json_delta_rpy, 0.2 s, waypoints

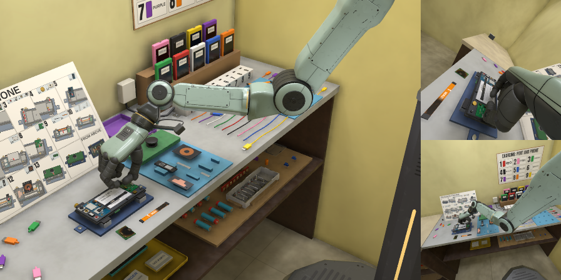R 542 464 43, 4 19 -98, 17 97 19, 3, tips 22 40 129, 24 72 131, 8 52 89, -13 49 80. Camera -282 1248 874, 48 -70 -52, -82 -57 1

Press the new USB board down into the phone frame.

{"arm": {"position": {"x": -0.3, "y": -0.1, "z": -0.1}, "rotation": {"roll": 0.0, "pitch": 0.1, "yaw": -0.1}, "grip": 0.03, "thumb": {"thumb_x": -0.3, "thumb_y": -0.4, "thumb_z": 0.5}, "index": {"index_x": 0.2, "index_y": 0.4, "index_z": 0.0}, "middle": {"middle_x": 0.0, "middle_y": 0.1, "middle_z": 0.2}, "ring": {"ring_x": 0.0, "ring_y": 0.0, "ring_z": 0.1}}}
